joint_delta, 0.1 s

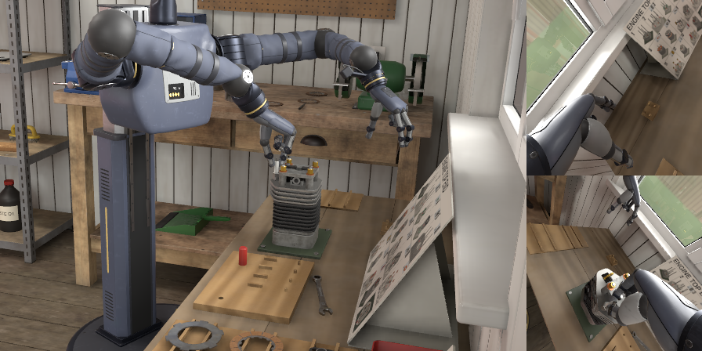R joints 113 32 -116 118 78 -37 39, 455 -5 187, -1 0 -100, 56 83 -1, 0, tips 15 38 124, 16 57 126, 6 45 63, -10 42 56, -22 42 51. L joints 105 70 -104 109 70 -59 43, 555 332 208, -1 0 -100, -100 4 1, 94, tips 15 8 124, 24 -101 125, 6 -101 125, -10 -41 66, -21 -39 60. Torso joints 638. Base. Camera 1395 -1183 608, -61 74 -29, 76 65 4

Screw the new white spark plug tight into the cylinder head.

R470490544540357368762500t502514496i502485494m500500501r500500500l500500500 L499500500501499500501500t500500500i500500500m500501500l500500500 B500500500
